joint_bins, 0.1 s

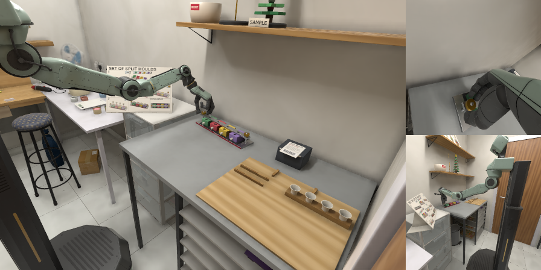R joints 11 59 42 -30 -79 54, 848 -234 75, 0 0 -100, 43 -90 0, 37, tips 19 28 149, 31 83 150, 9 84 150, -13 49 79. Torso joints 594. Base. Camera -188 -947 594, 72 50 -48, 58 -81 3

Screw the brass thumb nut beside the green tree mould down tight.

131 122 142 138 131 104 81 128 128 128 128 128 128 128 128 128 128 128 128 128 128 128 128
